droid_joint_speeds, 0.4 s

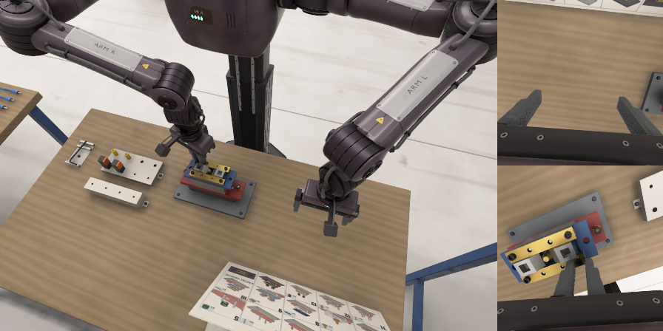R joints 94 12 -111 110 -69 -3 23, 352 -1 150, 0 0 -100, -29 -96 0, 14. L joints 111 69 -128 108 -70 1 -53, 423 362 172, 0 0 -100, 1 -100 0, 110. Torso joints 871. Base. Camera 709 287 857, -46 -18 -87, -31 95 -3

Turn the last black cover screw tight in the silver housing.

[0.22, -0.07, -0.22, 0.05, 0.23, 0.13, -1.65, 0.87, 0.00, 0.00, 0.00, 0.00, 0.00, 0.00, 0.00, 0.00, 0.000, 0.000, 0.000, 0.000]
